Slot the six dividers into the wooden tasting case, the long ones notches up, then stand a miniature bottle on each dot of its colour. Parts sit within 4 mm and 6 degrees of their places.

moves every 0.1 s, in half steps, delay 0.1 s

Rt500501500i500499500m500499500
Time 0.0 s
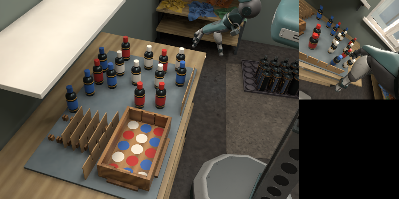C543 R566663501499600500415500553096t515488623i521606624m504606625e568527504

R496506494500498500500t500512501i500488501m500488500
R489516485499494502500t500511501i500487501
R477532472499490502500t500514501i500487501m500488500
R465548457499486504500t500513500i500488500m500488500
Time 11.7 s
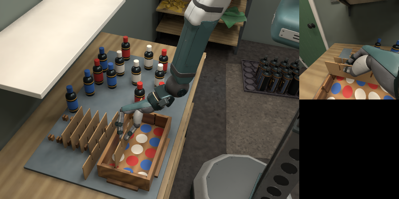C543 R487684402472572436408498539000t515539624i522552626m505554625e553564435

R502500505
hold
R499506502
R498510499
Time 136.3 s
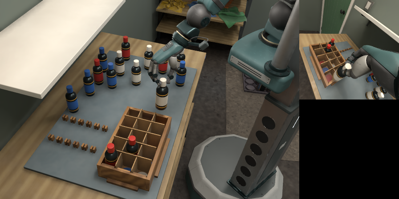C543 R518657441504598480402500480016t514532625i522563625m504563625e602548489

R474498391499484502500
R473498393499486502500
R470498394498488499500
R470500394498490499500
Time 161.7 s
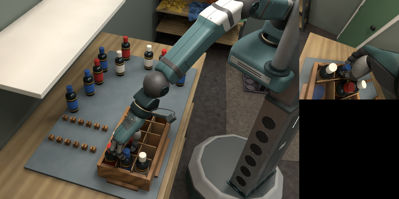C543 R490684386499600498421498439029t515523625i522567626m504567625e573593457

Ri500501500
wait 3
Rt500501500
hold
hold
R500482500
R500464504
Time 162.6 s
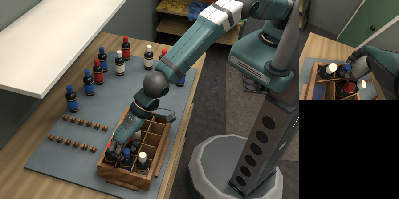C543 R490684386499600498421498439032t515524625i522571625m504570625e573593457

R502448522500504500500
R505448547498508499500
R509464576498512499500
R510488601497516497500
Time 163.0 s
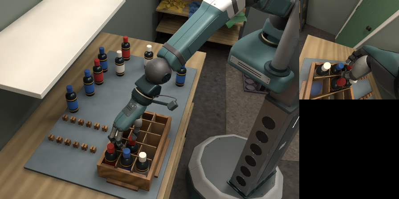C543 R490674393499600497419497442032t515524625i522571625m504570625e575585461

R511500611497520497500
R510502613497520497500
R512502614497520497500
R512502614497520497500
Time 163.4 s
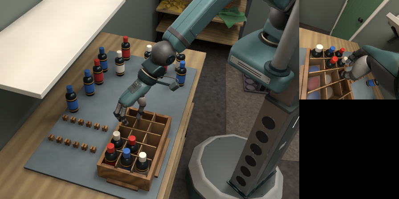C543 R493674415500600494411497454032t515524625i521571625m504570625e578572471

R511502616497522497500
R509502615497522497500
R511502616497524497500
R511502616497524497500
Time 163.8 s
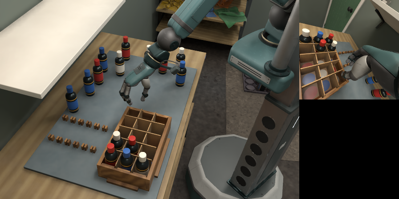C543 R496674438500600491405498469032t515524625i521571625m504570625e581564481

R511502616496524499500
R509502615498524499500
R511504616496526499500
R511502616496526499500
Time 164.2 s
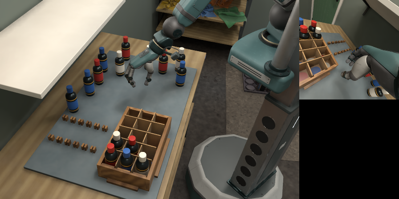C543 R498675462499599489401498486032t515524625i521571625m504570625e583559490

R510502618496528499500
R510502618496528499500
R511504616496528499500
R511502616498528499500
